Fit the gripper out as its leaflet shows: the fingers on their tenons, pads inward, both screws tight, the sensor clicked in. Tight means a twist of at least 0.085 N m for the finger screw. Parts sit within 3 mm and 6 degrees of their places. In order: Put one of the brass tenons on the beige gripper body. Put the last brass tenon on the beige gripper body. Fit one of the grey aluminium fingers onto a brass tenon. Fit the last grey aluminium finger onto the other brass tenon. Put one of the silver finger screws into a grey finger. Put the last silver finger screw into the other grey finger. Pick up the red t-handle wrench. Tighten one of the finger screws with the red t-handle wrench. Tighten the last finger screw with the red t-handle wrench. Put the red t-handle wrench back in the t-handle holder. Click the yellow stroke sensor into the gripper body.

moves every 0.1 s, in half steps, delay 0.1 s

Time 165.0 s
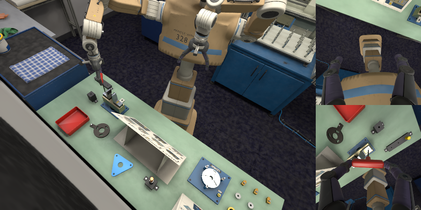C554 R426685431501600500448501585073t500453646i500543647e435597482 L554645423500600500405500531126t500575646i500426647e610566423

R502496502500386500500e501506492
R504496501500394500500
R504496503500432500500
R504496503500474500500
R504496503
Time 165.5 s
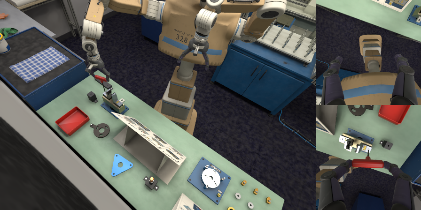C554 R426685431501600500404501528073t500453646i500543647e435597482 L554645423500600500405500531126t500575646i500426647e610566423

hold
hold
R502498502
R502500502
R504504503
R504506503
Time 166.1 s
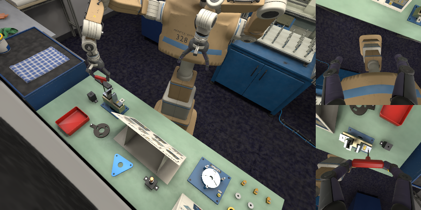C554 R426686431501600500404501528073t500453646i500543647e435597481 L554645423500600500405500531126t500575646i500426647e610566423

R504504503498502500500
R504500503498514500500
R504498503500554500500
R506498503500596500500
R506496503500616500500
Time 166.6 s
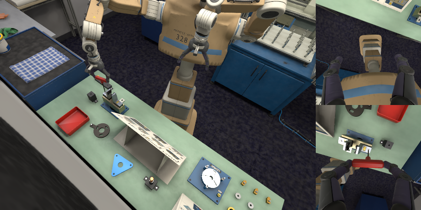C554 R426687431501600499422501562073t500454646i500543647e434599482 L554645423500600500405500531126t500575646i500426647e610566423

R504498503500620500500
R504498503500620500500
R506496503500618500500
R506498501500620500500e501506496
R504498501500618500500e503498494
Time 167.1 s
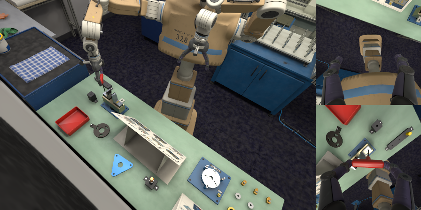C554 R426687431500600499511501599073t500453646i500543647e433603483 L554645423500600500405500531126t500575646i500426647e610566423

R504496501500618500500
R504498501500616500500e503500494
R504498501498620500500
R504496501498620500500e503498494
R502496502500616500500
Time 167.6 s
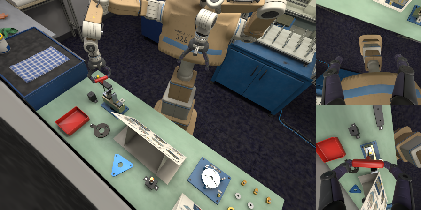C554 R427687431499600499594501533073t500453646i500543647e433603483 L554645423500600500405500531126t500575646i500426647e610566423

R502496500500618500500e503502490
R504498501500620500500e505496491
R504498501500618500500
R502496502500618500500e505496491
R502496502498618500500
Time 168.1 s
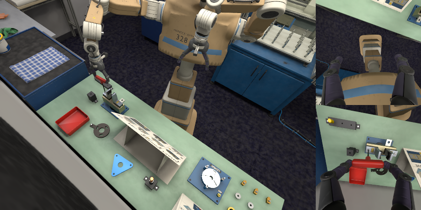C554 R426687430499600500571501430073t500453646i500543647e434602481 L554645423500600500405500531126t500575646i500426647e610566423

R502498502498618500500e503498494
R502498502498616500500
R502496502500620500500e503502492
R502496502500620498500e503500494
R502498502498618500500
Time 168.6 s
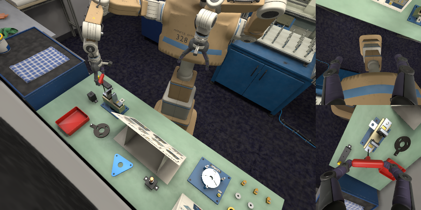C554 R426687431499600501468501405073t500453646i500543647e434602481 L554645423500600500405500531126t500575646i500426647e610566423

R504496503498606500500
R504492503500558500500
R502488502500506502500
R504486503500484502500
R504488503498474500500
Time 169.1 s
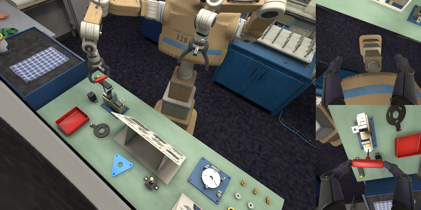C554 R426685431500600501424501435073t500453646i500543647e433603481 L554645423500600500405500531126t500575646i500426647e610566423

R506492501500440500500e507486495
R504494501500404502500e509480491
R504496501500388502500
R504496503500386500500
R506496503502384500500
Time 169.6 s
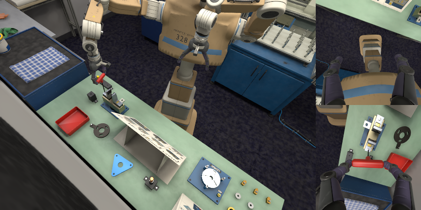C554 R426685430499600500498500400073t500453646i500543647e434600482 L554645423500600500405500531126t500575646i500426647e610566423

R506496503500384500500
R504496503500384500500
R504496503500384502500
R506496501500386502500
R504496503500384502500
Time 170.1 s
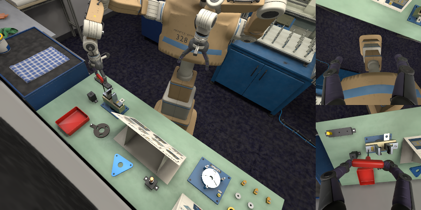C554 R426685430499600499582501443073t500453646i500543647e435597482 L554645423500600500405500531126t500575646i500426647e610566423

R504496503500386500500e500502498
R503496505502384500500
R503498505502386502500e500504498
R504496503500384502500
R503496505500384500500e498506498
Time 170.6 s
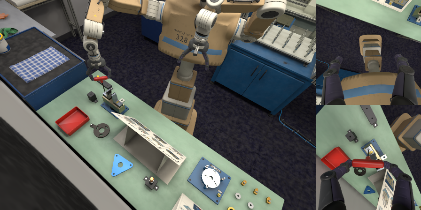C554 R426685431499600499583501556073t500453646i500543647e435597483 L554645423500600500405500531126t500575646i500426647e610566423

R503496505500386500500
R504496503500386500500
R504496503500384502500e501504494
R502496502500384502500
R502496502500384500500e501506492
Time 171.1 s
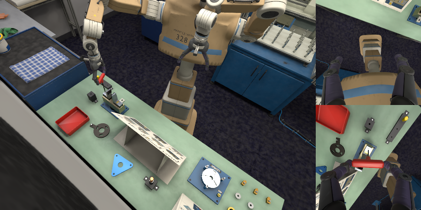C554 R426685431500600499489501599073t500453646i500543647e434597483 L554645423500600500405500531126t500575646i500426647e610566423

R502496500500384500500
R502496502500384500500
R502496502500384502500e503502492
R502496502500394502500
R502496502500432500500
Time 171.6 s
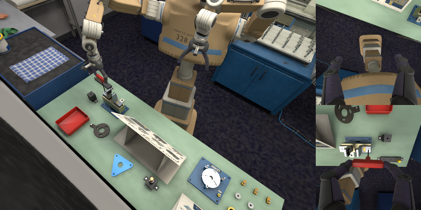C554 R426685431501600500412501547073t500453646i500543647e435597482 L554645423500600500405500531126t500575646i500426647e610566423

hold
R504496503500496500500
hold
hold
R506498501
R506500501
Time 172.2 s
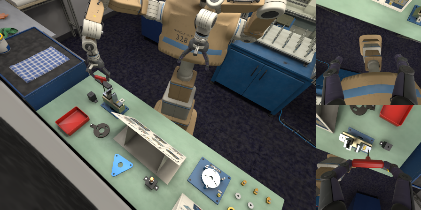C554 R426685431501600500404501528073t500453646i500543647e435597482 L554645423500600500405500531126t500575646i500426647e610566423

R506504503
R504506503
R504504503500504500500
R504500503500516500500
R504498503500554500500
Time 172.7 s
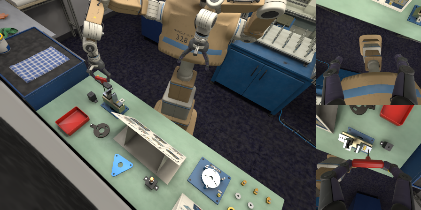C554 R426687431501600500405501531073t500454646i500543647e435598482 L554645423500600500405500531126t500575646i500426647e610566423

R504498503500596500500
R504498503500614500500
R504498503500616500500
R506498503500620500500
R506498503500622500500
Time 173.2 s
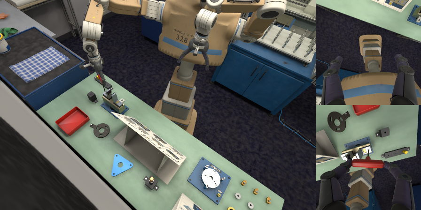C554 R426687431501600500467501594073t500453646i500543647e433602483 L554645423500600500405500531126t500575646i500426647e610566423

R504498501500620500500e501502496
R504498501500620500500
R504498501500620500500e501504496
R504498503500618500500e503498494
R504498503500618500500
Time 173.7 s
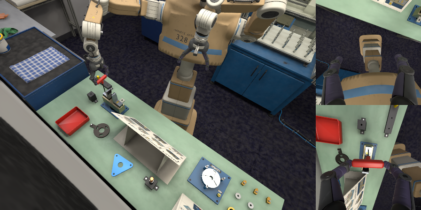C554 R426687431500600499578501562073t500453646i500543647e433603483 L554645423500600500405500531126t500575646i500426647e610566423

R504498501500618500500e505496491
R504498501500618500500
R504498501500620500500e506498489
R504498501500618500500
R502498500500618500500e503504490
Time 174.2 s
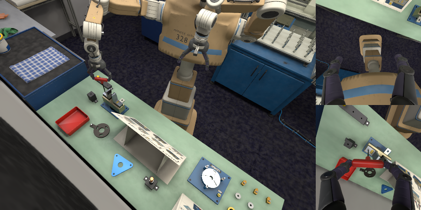C554 R427687430498600500590501457073t500453646i500543647e433603482 L554645423500600500405500531126t500575646i500426647e610566423

R502498502498618498500e503498492
R502498502498620500500
R502498502500618500500e503500492
R502498502500618500500
R502498502500620500500e503502494
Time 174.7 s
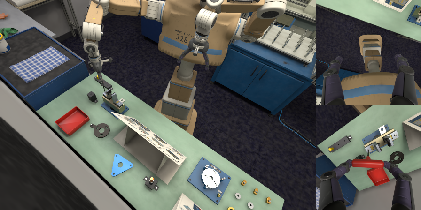C554 R426687430499600501502501400073t500453646i500543647e434603481 L554645423500600500405500531126t500575646i500426647e610566423

R504498503498620500500e503498496
R504498503498618500500
R502496502500608500500
R501492504500558500500
R504488503500506500500e505488497
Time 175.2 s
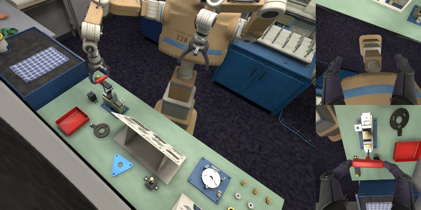C554 R426687431500600501421501438073t500453646i500543647e433604481 L554645423500600500405500531126t500575646i500426647e610566423

R504486503500482500500e507482497
R506486501500474500500e507486495
R506492501500446500500e507488493
R504496503500414502500e507488493
R502496500500398500500
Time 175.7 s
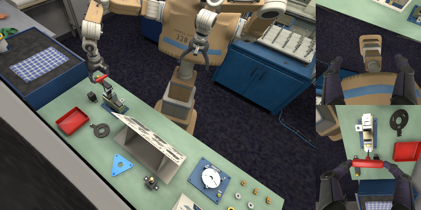C554 R426685430500600501444501417073t500453646i500543647e434600481 L554645423500600500405500531126t500575646i500426647e610566423

R504496503500394500500
R504496501500396500500
R506496503500396500500
R506496503500396500500
R504496503500396500500
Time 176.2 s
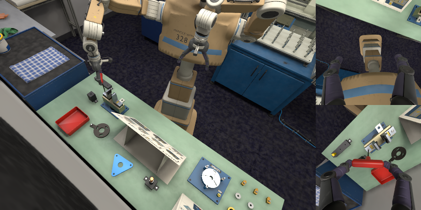C554 R426685431499600501547501411073t500453646i500543647e435597481 L554645423500600500405500531126t500575646i500426647e610566423

R504496501500394500500
R504496503500396502500e498506500
R504496503500396502500
R503496505500396500500
R506496503500396500500e498506498
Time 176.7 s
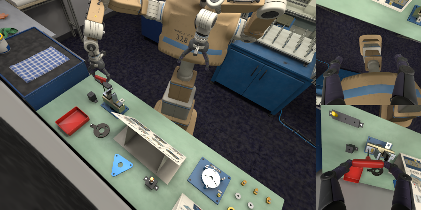C554 R426685431499600500600501491073t500453646i500543647e435597482 L554645423500600500405500531126t500575646i500426647e610566423

R506496503500396500500
R503498505500396500500
R502496502500402500500
R504496503500442500500
R504496503500480502500
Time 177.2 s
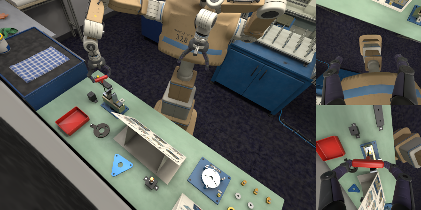C554 R427685431500600499575500566073t500453646i500543647e435596482 L554645423500600500405500531126t500575646i500426647e610566423

hold
hold
R502496502
R500498502
R501502504
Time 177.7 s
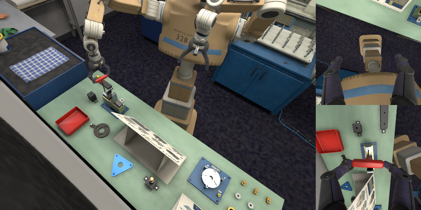C554 R426685431499600499572501569073t500453646i500543647e435596482 L554645423500600500405500531126t500575646i500426647e610566423

R502504502500502500500
R504504503500504500500
R504500501500514500500
R504498501498554500500
R504496501498596500500
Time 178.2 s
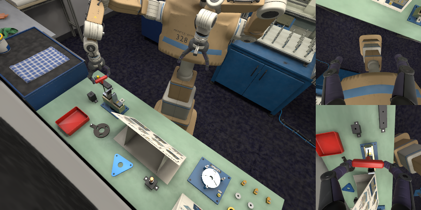C554 R426687431500600499589501546073t500453646i500543647e434598482 L554645423500600500405500531126t500575646i500426647e610566423

R502496502500618500500
R502498500500620500500
R502498500500618500500
R504496503500618500500
R502496502500618500500e504504488
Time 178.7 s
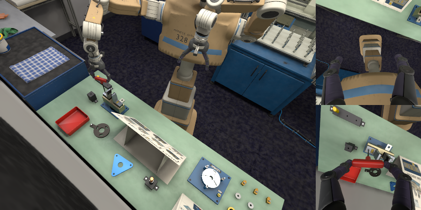C554 R426687431499600500586501449073t500453646i500543647e433603482 L554645423500600500405500531126t500575646i500426647e610566423

R502496502500618500500
R502496502500620500500e503502490
R502496502500618500500e505496491
R502496502500620500500
R502496502500610500500e503498494
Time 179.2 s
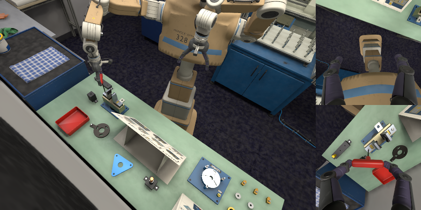C554 R426687430499600501493501400073t500453646i500543647e433603481 L554645423500600500405500531126t500575646i500426647e610566423

R502496502500570500500
R504496503500528500500
hold
hold
R502496502500484502500
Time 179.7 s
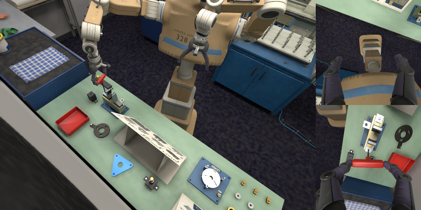C554 R426687431500600501465501406073t500453646i500543647e434602481 L554645423500600500405500531126t500575646i500426647e610566423

R504496503499470504500
R504496503499478504500
hold
hold
hold
R502474502500496500500
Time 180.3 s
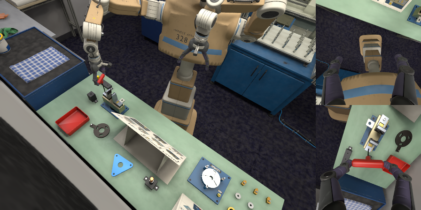C554 R426687431498600501478501403073t500453646i500543647e434602481 L554645423500600500405500531126t500575646i500426647e610566423

R495454503500488500500
R472462510500458500500e508476501
R445482516500426500500e506484501
R418510522500406500500e501504494
R402534524500396502500e496530483
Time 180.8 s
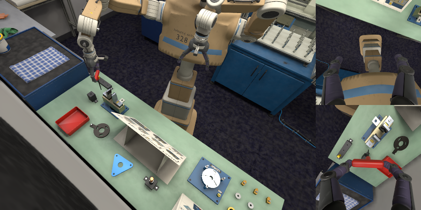C554 R414682433499600500526500403073t500453646i500543647e434598482 L554645423500600500405500531126t500575646i500426647e610566423

R410556523500398502500e495550477
R435568517500416502500e496564475
R464560513500446502500e497558479
R489538508500476502500
R501516504
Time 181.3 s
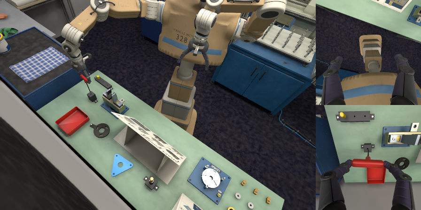C554 R398696437499600499578500437073t500453646i500543647e433610478 L554645423500600500405500531126t500575646i500426647e611566423

R504502503
R504498503500500502500
hold
hold
hold
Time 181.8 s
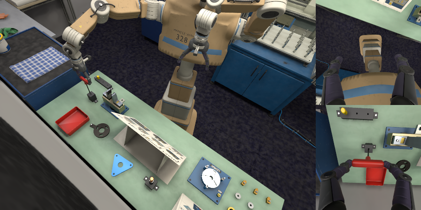C554 R398698437498600499579501438073t500453646i500543647e433611478 L554645423500600500405500531126t500575646i500426647e610566423

hold
hold
R508496503
hold
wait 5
R504500503502498498500
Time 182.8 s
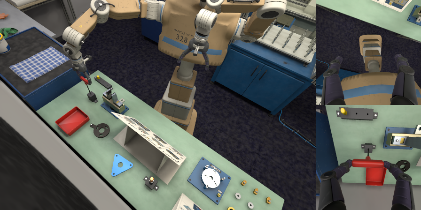C554 R398698437498600499579501438073t500453646i500543647e433611479 L554645423500600500405500531126t500575646i500426647e610566423

R504506503
R506510501
R506508503e503522490
R505504505e505518491
Re505508493
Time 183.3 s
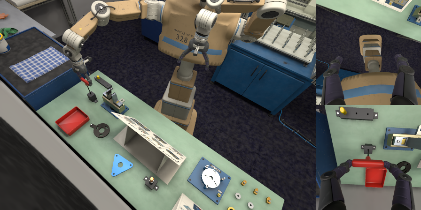C554 R398700437499600500579501439073t500453646i500543647e434614476 L554645423500600500405500531126t500575646i500426647e610565423

hold
hold
hold
hold
R504508503
R504522503
